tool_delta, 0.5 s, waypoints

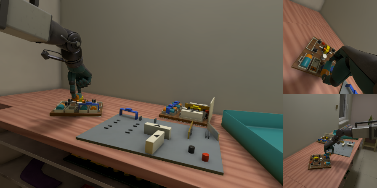R -257 147 729, 2 100 -1, 4 1 100, 24, tips 14 15 122, 14 74 123, 7 32 70, -8 29 64, -17 31 57. Base. Camera 244, 1 18 98, 100 -6 0

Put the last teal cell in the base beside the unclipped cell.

R530512525500501474484t501518497i502484498m500500500r500500499l501500502 B500500500
